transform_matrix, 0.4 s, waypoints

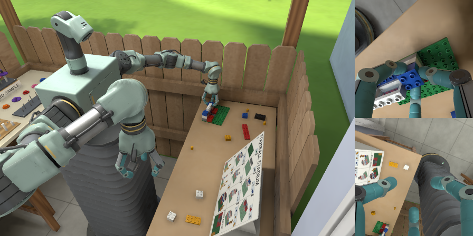R 383 -269 481, 0 0 -100, -98 17 0, 60, tips 0 -38 146, 33 19 147, -33 19 146. L 401 631 64, -2 -8 -100, 13 99 -8, 25, tips 0 16 143, 21 -8 145, -21 -9 145. Base. Camera 633 -645 1014, -27 72 -64, 95 31 -5
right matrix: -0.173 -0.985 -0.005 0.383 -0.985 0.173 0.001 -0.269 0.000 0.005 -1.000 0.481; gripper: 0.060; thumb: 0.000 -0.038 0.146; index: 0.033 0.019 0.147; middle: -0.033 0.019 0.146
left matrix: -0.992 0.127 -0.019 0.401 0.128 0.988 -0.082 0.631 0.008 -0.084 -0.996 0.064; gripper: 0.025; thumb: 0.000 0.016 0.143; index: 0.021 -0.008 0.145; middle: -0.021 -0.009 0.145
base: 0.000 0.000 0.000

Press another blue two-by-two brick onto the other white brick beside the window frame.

right matrix: -0.173 -0.985 -0.005 0.383 -0.985 0.173 0.003 -0.269 -0.002 0.005 -1.000 0.481; thumb: 0.000 -0.037 0.146; index: 0.034 0.018 0.147
left matrix: -0.992 0.126 -0.019 0.399 0.127 0.989 -0.081 0.631 0.008 -0.083 -0.997 0.063; gripper: 0.010; thumb: 0.000 0.012 0.141; index: 0.000 -0.004 0.135; middle: 0.000 -0.004 0.135
